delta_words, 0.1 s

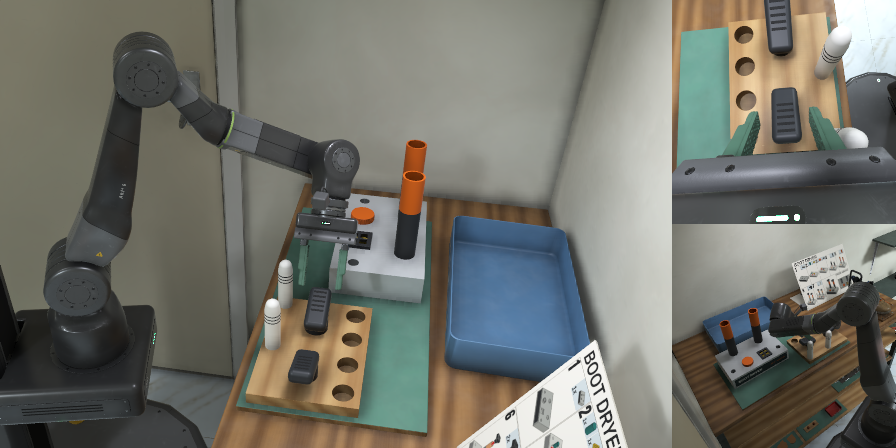R 7 751 944, -7 83 -55, -99 0 14, 57. Base. Camera 1673, 3 55 83, 100 -5 0

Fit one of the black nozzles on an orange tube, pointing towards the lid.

R left 1 down 10 near 2 tipaway 0 B500500500
